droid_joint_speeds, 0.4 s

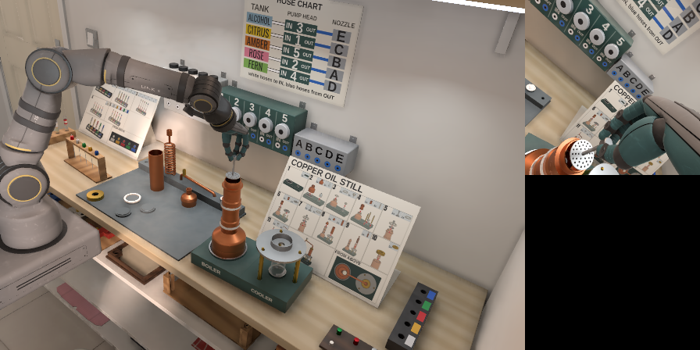R joints 17 17 -34 88 40 53 -55, 459 -294 1114, 0 0 -100, 99 -17 0, 5, tips 12 29 104, 20 46 105, 5 48 105. Torso joints 571. Base. Camera -276 -867 1590, 73 48 -49, 59 -81 9

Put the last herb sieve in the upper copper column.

[0.02, 0.00, 0.03, 0.08, 0.07, -0.06, -0.08, 1.00, 0.000, 0.000, 0.000, 0.000, 0.000, 0.000, 0.000, 0.000, 0.000, 0.000, 0.000, 0.000, 0.000]
